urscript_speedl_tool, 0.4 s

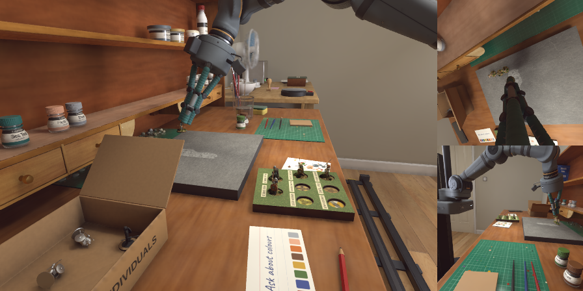R -86 140 630, -43 88 -21, -9 19 98, 6. Base. Camera 245, -1 32 95, 100 2 0

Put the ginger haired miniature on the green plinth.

speedl(in_tool([-0.108, -0.123, -0.027, -0.22, -0.24, 1.23]), a=5)
rq_move(242)
set_base([0.000, 0.000, 0.000])
